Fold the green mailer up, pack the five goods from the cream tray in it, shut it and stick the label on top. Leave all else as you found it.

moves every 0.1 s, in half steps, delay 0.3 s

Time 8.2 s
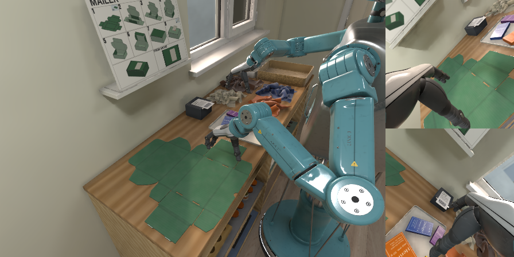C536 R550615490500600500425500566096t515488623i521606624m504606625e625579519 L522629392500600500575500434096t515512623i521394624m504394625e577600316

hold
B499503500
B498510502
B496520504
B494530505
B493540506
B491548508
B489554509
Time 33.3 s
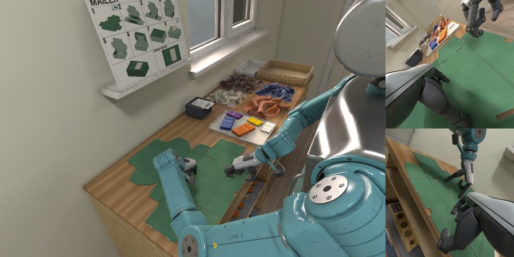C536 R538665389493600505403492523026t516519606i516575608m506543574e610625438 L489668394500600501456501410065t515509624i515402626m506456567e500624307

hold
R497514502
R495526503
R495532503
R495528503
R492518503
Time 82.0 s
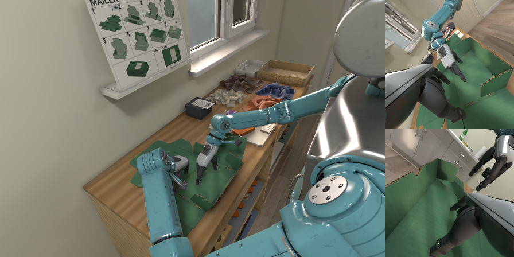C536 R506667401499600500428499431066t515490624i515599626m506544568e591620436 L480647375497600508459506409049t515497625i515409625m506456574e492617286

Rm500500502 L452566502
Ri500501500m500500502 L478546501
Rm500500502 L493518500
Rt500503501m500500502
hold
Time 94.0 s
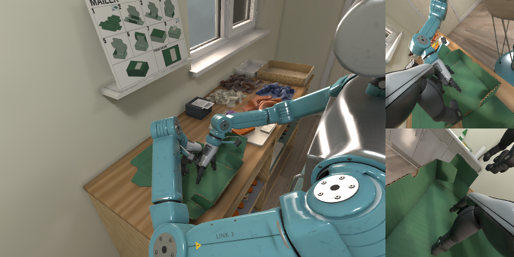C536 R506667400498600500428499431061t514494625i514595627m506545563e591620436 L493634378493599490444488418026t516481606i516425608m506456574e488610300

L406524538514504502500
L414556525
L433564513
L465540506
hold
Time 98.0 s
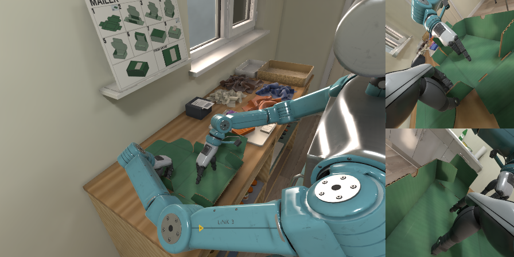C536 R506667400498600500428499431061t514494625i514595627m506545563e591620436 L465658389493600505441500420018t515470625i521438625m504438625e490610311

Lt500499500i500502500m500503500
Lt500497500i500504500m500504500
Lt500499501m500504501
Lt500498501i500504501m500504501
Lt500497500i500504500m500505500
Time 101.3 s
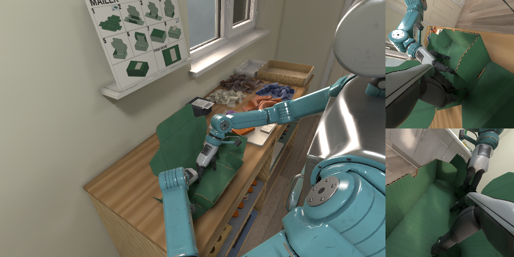C536 R506667400498600500428499431061t514494625i514595627m506545563e591620436 L484658376464589526442500419000t513461624i522448625m504448625e498623277

L496524501
hold
hold
R505488504t502507501i501498500 L496520501
R508446501499502496500t502502500i501503499m500499504
R526422491499512498500t502493498i501509497m500500506
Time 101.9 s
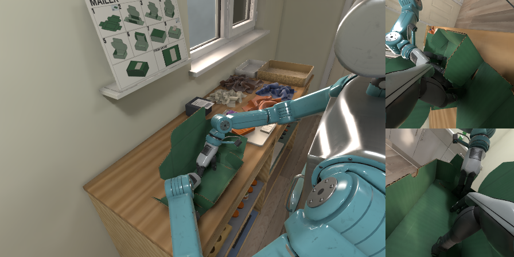C536 R506667400498600500428499431061t514494625i514595627m506545563e591620436 L485662376462588528441501419000t515461624i521449625m504448625e500625275

R553428482500520497500t500488497i500512497m500498509
R567440477500526497500t500491498m500499508
R567446474500526497500i500504499m500499505
R579458456500516497500
R592474439
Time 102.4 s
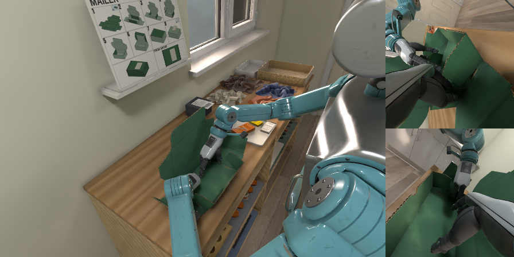C536 R514653398501600500421501438068t515491624i515604624m506544571e597618442 L485662376462588528441501419000t515461624i522449625m504448625e500625275

R593500434
R581528442499500498500
R549554465
R515564490
R485548510
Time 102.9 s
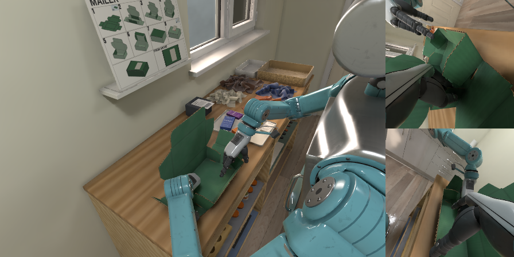C536 R534646386501600501415501447072t515488623i515606624m506543574e606620443 L485662376462588528441501419000t515461624i522449625m504448625e500625275

R469522522 L497516500498500501500
R459504529 L501520502507500510500
R458502530 L506522501514500520500
R471502521 L508526501517500524500
L510528503518500529500t505484494m501504498
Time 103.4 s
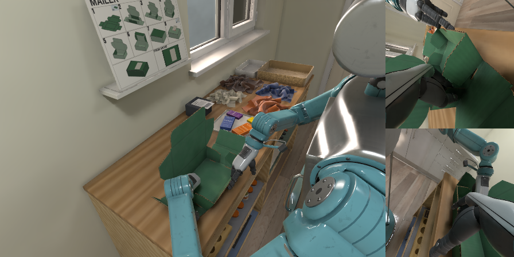C536 R538657384502600500415502447072t515488623i515606624m506543574e612624440 L485662376462588528441500419000t515461624i522449625m504448625e501625275

L513532508523500535500
L514536510528500539500
R497500502 L512530506519502526500
R500494500 L507522500505502511500t501484494
R505458494i499501499e489484513
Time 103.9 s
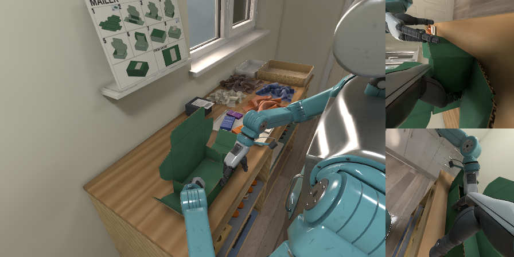C536 R532657388502600500416502446071t515488623i516605624m506543574e609623441 L486665377442570542442500419000t515462624i521449625m504449625e509630269

R515420494
R514414534500492500500i500501500 L504524495
R511430581499482498500
R509442609497476500500
R511452615498476501500
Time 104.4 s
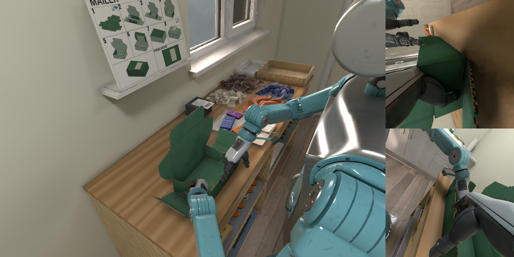C536 R533649387502600500415502447071t515488623i515605624m506543574e607619443 L486665379436561547441501419000t516462624i522448625m504449625e513632268

R515466620497476502500
R518480625495474503500
R522486627493472505500
R524492626492474506500
R528506622489482508500
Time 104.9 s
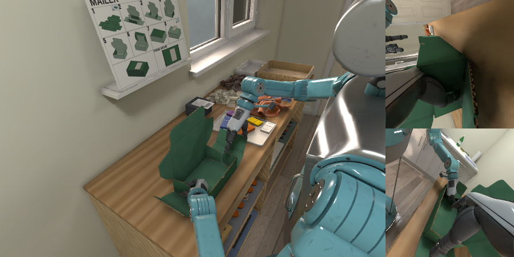C536 R537634413501600499427500431072t515488623i515606623m506543574e617605455 L487665379436562547441501419000t516462624i522448625m504449625e513632268

R533522619485490510500
R536532619483496514500
R536532612483500514500
R524522571489500508500
hold
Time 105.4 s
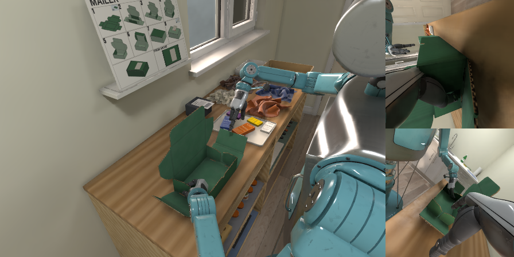C536 R544634445494599489441487420072t515488623i515606623m506543574e625600457 L487665379436562546441501419000t516462624i522448625m504449625e513632268

hold
R497502500
hold
hold
hold
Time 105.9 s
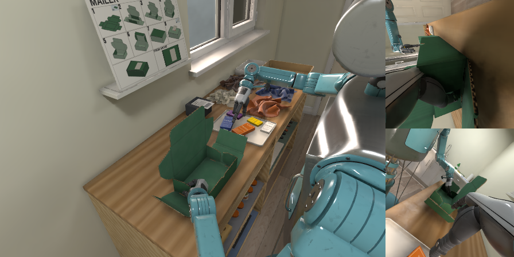C536 R548638460487597480443476421072t515488623i515606623m506543574e626601457 L487665379436562547441501419000t516462624i522448625m504449625e513632268

Rm500500501
Ri502500500m499501511
Ri504500501m499511532
Ri505500501m498540547
Rm499559539
Ri502499500m499553519
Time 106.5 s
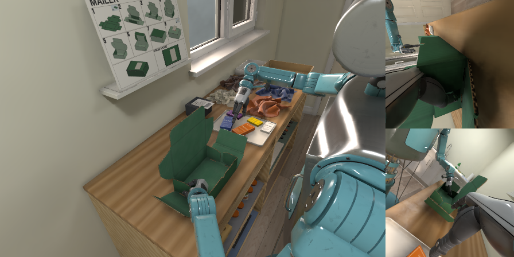C536 R548638460488597480443477421072t515488623i516606624m506543580e626601457 L487665379436562546441501419000t516462624i522448625m504449625e513632268

Ri501500500m500525503
Rm500511499
hold
R497510500495500503500t500505501i500490501m500495500 L502522496504500509500
R496526498488502511500t500511501i500484501m500488500 L502520496505500511500
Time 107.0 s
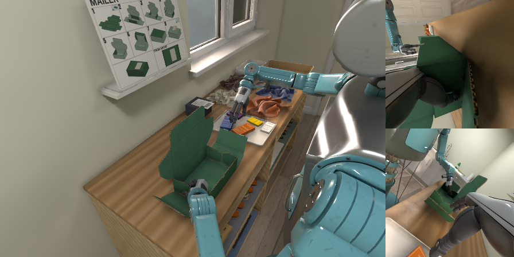C536 R548638460488597480443477421096t515488623i521606624m504602625e626601457 L487665379436562546441501419000t516462624i522448625m504449625e513632268

R498540497482502516500t500512501i500485501m500488500 L502520496508502511500
R498544497478500518500t500513500i500488500m500488500 L502518496509502513500
R498544497478500518500t500512500i500488500m500488500 L499518496510500515500
R497544495478500518500t500512500i500488500m500488500 L499518496510500515500
R486540483478502518500t500513500i500488500m500488500 L499520496509500513500
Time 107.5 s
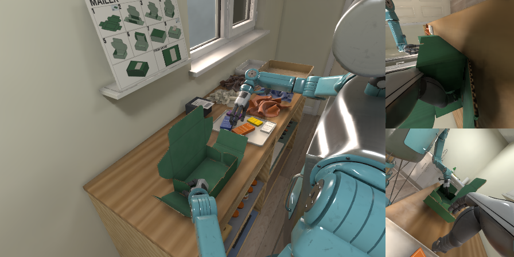C536 R548644459480594471445465424078t515499624i521590625m504594625e626604455 L487664379435559548441501419000t516462624i522448625m504449625e514632268

R468536459476500517500t500511500i500495500m500488500
R456522443476500517500t500510500i500495500m500495500
R454506439480500514500t500503500m500495500
R454490439487502512500t500503500e496522483
R456480438491504511500t500501500i500498500
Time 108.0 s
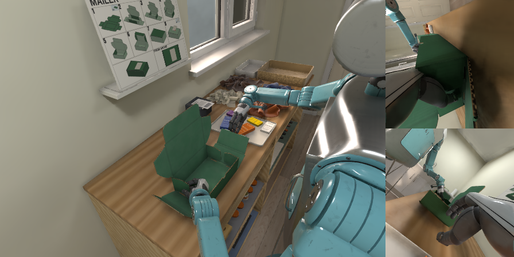C536 R543653453465581452452441435043t515517624i521575625m504575625e620613450 L486664379433555549442501419000t516461624i522448625m504449625e515633267

R453476435497506510500t500508499i500494499m500497499
R448480431503508510500t501514497i500490498m500495499
R447488430507510510500t500501500i500501500m500501500
R449498433507512510500t500496501i500506501
R456508443509514509500i500509502
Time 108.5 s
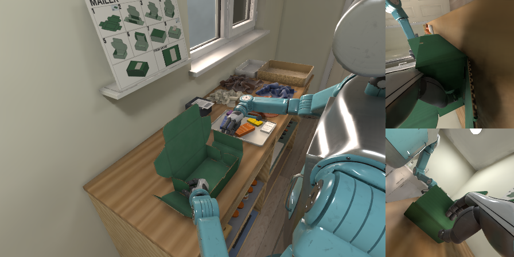C536 R531649436456572447457431442031t515523624i521569625m504571625e619620445 L486664379433555549442501419000t516461624i522448625m504449625e515633267

R463514455513514508500i501507501e508516484
R476512470512510506500e509508491
R488508487
hold
R497506495500500500500i500499500
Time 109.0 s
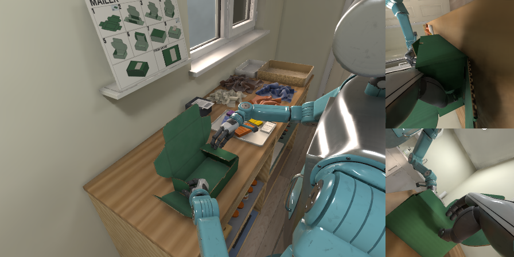C536 R519649422445573459456433440036t515522625i521574626m504572625e621626439 L486664379433555549442501419000t516461624i522448625m504449625e515633267

hold
Ri500498500
R498506497503500498500t501502500i500497500
R494510495519504492500t501504499m500499500
R489516491537508486500t501508499i499494499m500498500
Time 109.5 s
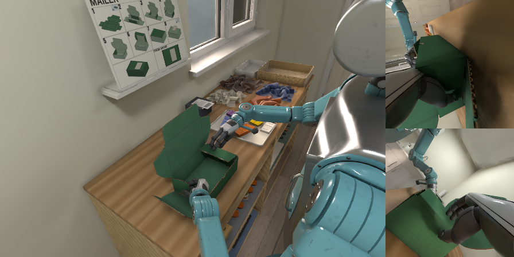C536 R519649421443573461456433440038t514520625i521575626m504572625e622626439 L486664379432555549442501419000t516462624i522448625m504449625e515633267

R489522491547510483500
R490530493552508483500
R490538497550504481500i500497499
R490544503548502478500t502503500i500499500m500501500
R493546507546502475500t501501500i501501500
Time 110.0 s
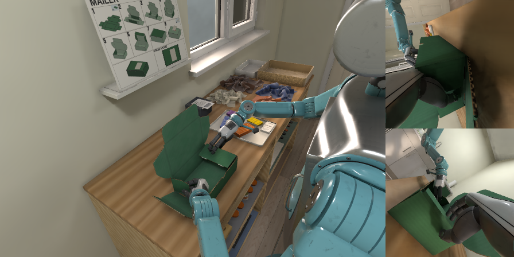C536 R518653421449585486447456427033t514523624i521572625m504570625e623621443 L486664379432555549442501419000t516462624i522448625m504449625e516633267

R498544511541502475500t501499500
R500528510526502484500t500498500i500501500m500501500
Rt500497500i500498500
R500506507503500498500 L502522496505502511500
Ri500496500
